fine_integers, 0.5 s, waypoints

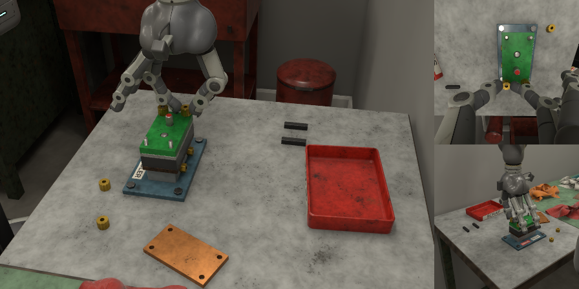R 517 68 106, 0 0 -100, -100 -6 0, 12, tips 0 -19 175, 30 108 170, 0 16 176, -30 108 170. Base. Camera 780 -533 512, -26 75 -60, 95 31 -3
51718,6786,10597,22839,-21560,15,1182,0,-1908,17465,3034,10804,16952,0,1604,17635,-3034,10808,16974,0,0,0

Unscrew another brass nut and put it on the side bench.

51719,6818,10609,16386,-26783,8,1713,0,-2153,17490,3034,11443,16579,0,1799,17660,-3034,11461,16592,16,0,3
